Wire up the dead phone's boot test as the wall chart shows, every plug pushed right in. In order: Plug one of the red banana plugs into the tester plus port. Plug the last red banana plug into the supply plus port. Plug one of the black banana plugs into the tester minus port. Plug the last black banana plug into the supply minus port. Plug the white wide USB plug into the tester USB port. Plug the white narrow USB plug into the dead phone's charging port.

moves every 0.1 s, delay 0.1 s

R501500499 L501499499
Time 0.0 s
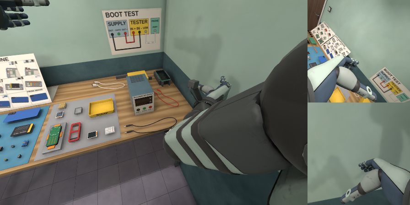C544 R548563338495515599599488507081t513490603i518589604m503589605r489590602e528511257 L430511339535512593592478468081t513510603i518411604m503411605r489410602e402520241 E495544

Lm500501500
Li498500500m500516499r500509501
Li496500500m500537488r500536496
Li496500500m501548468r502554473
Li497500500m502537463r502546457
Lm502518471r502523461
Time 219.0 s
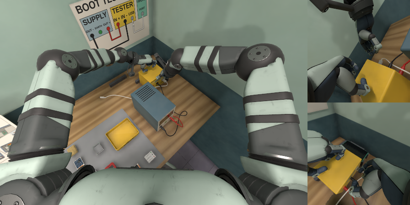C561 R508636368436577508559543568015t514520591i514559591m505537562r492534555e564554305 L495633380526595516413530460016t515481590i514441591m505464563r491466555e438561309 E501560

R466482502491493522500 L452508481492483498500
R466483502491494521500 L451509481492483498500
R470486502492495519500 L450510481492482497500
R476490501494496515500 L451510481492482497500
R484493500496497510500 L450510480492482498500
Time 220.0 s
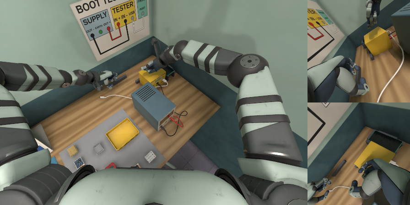C561 R486625370410541486524575562015t514520591i514559591m505537562r492534555e564563306 L443643361528596504460516410015t514480590i514441591m505464563r491466555e404551293 E501560

L451510481492483498500e477505480
L453511481492483498500
L460512483493485498500
L468514486494487498500
L479513490496491499500
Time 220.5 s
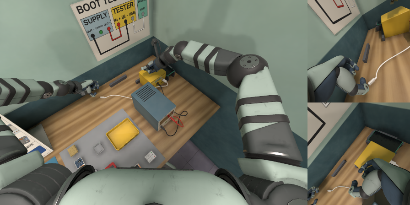C561 R486625370410541486524574562015t514520591i514559591m505537562r492534555e564563307 L419650353532595500489504401015t514480590i514441591m505464563r491466555e393553282 E501560

L487512493497494500500
L495509496
L500507498
hold
L502500499
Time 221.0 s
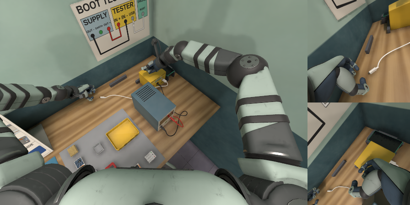C561 R486625370410541486524574562015t514520591i514559591m505537562r492534555e564563306 L414656350533594499497500400015t514480590i514441591m505464563r491466555e391557281 E501560

hold
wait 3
L503502500
L506506501
L510512503
L513516505
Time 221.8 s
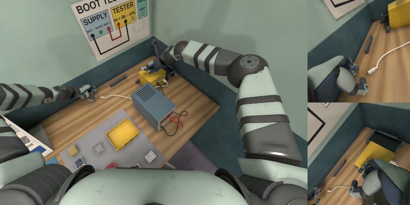C561 R486625370410541486524574562015t514520591i514559591m505537562r492534555e564563306 L415658351533595499497500400015t514480590i514441591m505464563r491466555e392558282 E501560

L513517505
L511515504
R501499498 L507512501
L503508500
L501505499
